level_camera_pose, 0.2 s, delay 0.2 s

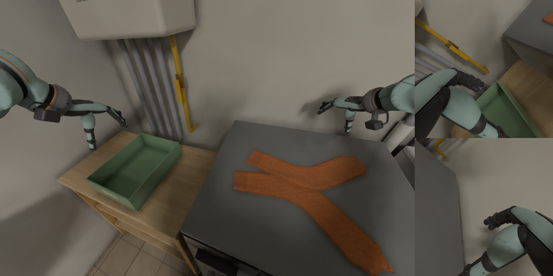R 390 314 432, 14 95 28, -42 -20 89, 81, tips 13 -10 103, 18 89 104, 3 90 105. L -276 229 321, 0 100 0, -39 0 -92, 81, tips 13 10 103, 18 -89 104, 3 -90 105. Base. Head 24 28. Camera 1305, -5 63 77, 100 8 0
R597578358514595528458480589081t500500500i500500500m500500500 L431557330500600500461500408081t500500500i500500500m500500500 B500500500 E500500

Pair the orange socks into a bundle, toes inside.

R605581348506600502466500594081
